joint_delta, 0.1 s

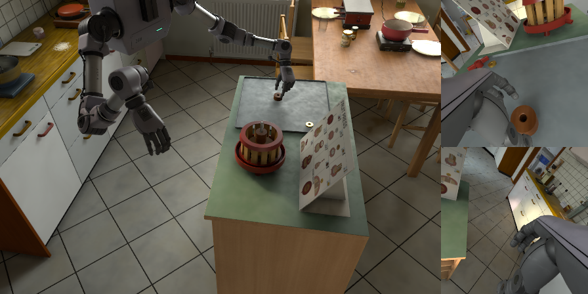R joints 24 36 124 31 -107 26, 500 -401 1168, 0 0 -100, 99 -17 0, 60, tips 15 9 125, 24 84 126, 5 84 125, -14 84 121, -36 84 110. L joints 20 41 56 77 -75 -57, 462 510 848, -15 -21 -97, -83 55 1, 41, tips 15 -8 125, 24 -85 126, 5 -43 74, -11 -40 66, -27 -38 59. Torso joints 784. Base. Camera 1196 -955 1929, -46 58 -67, 80 60 -3

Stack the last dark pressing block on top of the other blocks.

R500501500501500500499t500500500i500500500m500499500r500499500l500500500 L511491473493504481499t500501500i500501500m500500500r500500500l500500500 B500500500
